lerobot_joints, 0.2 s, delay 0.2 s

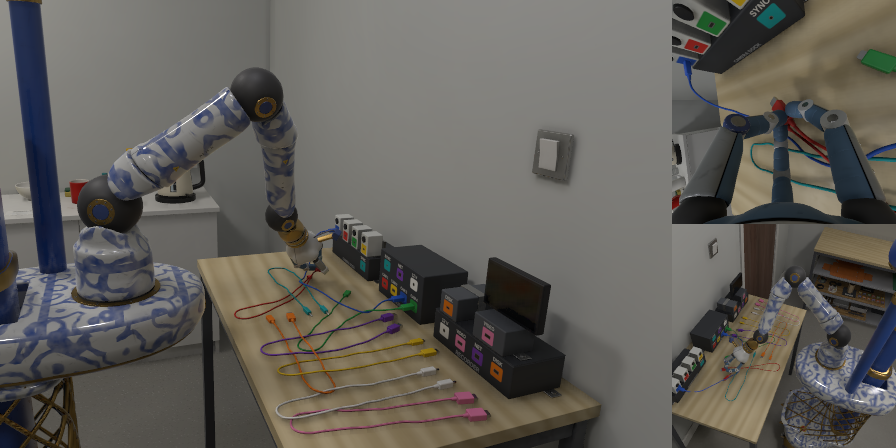R joints 19 47 37 125 -3 -23 141, 553 194 50, 55 45 -71, -53 -47 -71, 6, tips 0 -5 143, 15 2 146, -13 2 146. Torso joints 514. Base. Camera 59 -1051 547, 38 88 -27, 92 -39 4
{"j1.pos": 19.3, "j2.pos": 47.1, "j3.pos": 37.0, "j4.pos": 124.8, "j5.pos": -2.6, "j6.pos": -22.6, "j7.pos": 140.9, "grip.pos": 4, "thumb_x.pos": 0.0, "thumb_y.pos": -4.6, "thumb_z.pos": 142.8, "index_x.pos": 14.6, "index_y.pos": 2.0, "index_z.pos": 146.0, "middle_x.pos": -12.8, "middle_y.pos": 2.3, "middle_z.pos": 145.6, "t1.pos": 513.5, "forward.pos": 0.0, "left.pos": 0.0, "turn_left.pos": 0.0}

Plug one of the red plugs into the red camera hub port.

{"j1.pos": 14.4, "j2.pos": 39.8, "j3.pos": 30.1, "j4.pos": 128.3, "j5.pos": 14.9, "j6.pos": -31.7, "j7.pos": 148.0, "grip.pos": 0, "thumb_x.pos": 0.0, "thumb_y.pos": 0.8, "thumb_z.pos": 139.7, "index_x.pos": -4.4, "index_y.pos": -2.6, "index_z.pos": 136.7, "middle_x.pos": 5.3, "middle_y.pos": -3.5, "middle_z.pos": 136.0, "t1.pos": 512.9, "forward.pos": 0.0, "left.pos": 0.0, "turn_left.pos": 0.0}
